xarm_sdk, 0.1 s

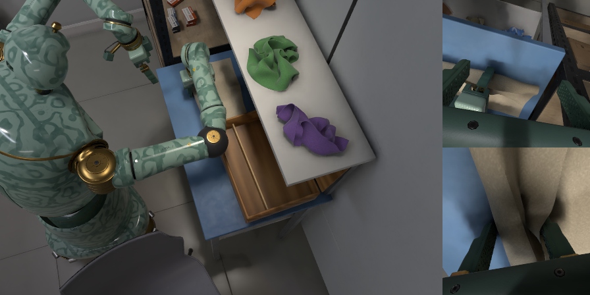R 581 -129 13, 0 0 -100, 90 -44 0, 53. L 479 -10 139, 17 -20 -97, 43 90 -10, 110. Base. Camera 156 -701 1144, 27 29 -92, 73 -68 0
right.set_servo_cartesian([581.0, -129.2, 13.3, -179.8, 0.0, 64.2])
right.set_gripper_position(413)
left.set_servo_cartesian([479.0, -10.2, 139.4, -173.8, 13.9, 155.8])
left.set_gripper_position(850)
base.move(0.0, 0.0, 0.0)

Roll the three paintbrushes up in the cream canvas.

right.set_servo_cartesian([576.6, -127.3, 13.5, -179.7, -0.1, 64.2])
right.set_gripper_position(312)
